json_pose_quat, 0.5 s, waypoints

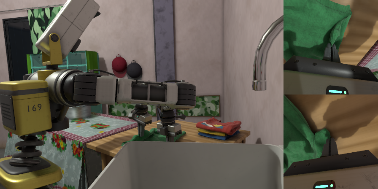R 489 -184 15, 10 -1 -100, -7 -100 0, 2. L 493 15 47, 11 19 -98, 6 98 20, 3. Base. Camera -337 -827 400, 71 70 -12, 70 -71 -5
{"right": {"position": [0.489, -0.184, 0.015], "rotation": [0.002, 0.998, -0.035, 0.048], "gripper": 0.002}, "left": {"position": [0.493, 0.015, 0.047], "rotation": [0.053, 0.036, 0.993, 0.098], "gripper": 0.003}, "base": [0.000, 0.000, 0.000]}

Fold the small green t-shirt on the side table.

{"right": {"position": [0.488, -0.184, 0.010], "rotation": [0.003, 0.998, -0.035, 0.045], "gripper": 0.000}, "left": {"position": [0.494, 0.017, 0.038], "rotation": [0.051, 0.036, 0.994, 0.085], "gripper": 0.023}}
